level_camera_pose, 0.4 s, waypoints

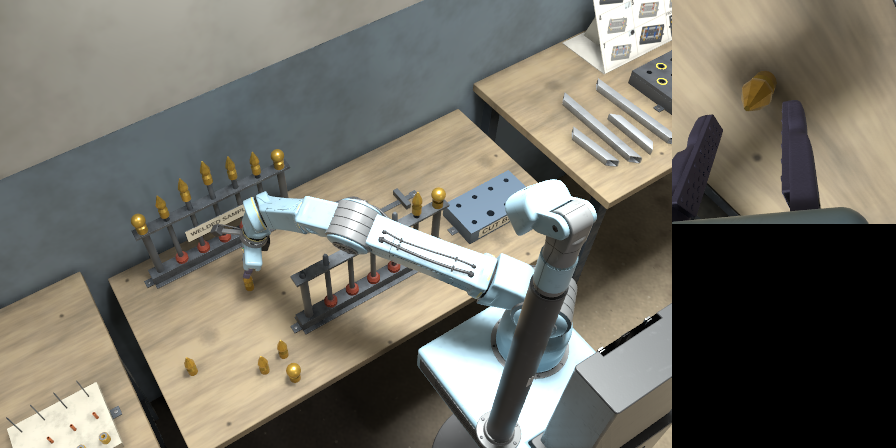R -316 1466 1034, -34 94 -4, -12 0 99, 43. Base. Camera 1562, -4 79 61, 100 6 0
R421867508466594496488500599043 B500500500

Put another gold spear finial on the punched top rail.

R419884505466594496488500599043
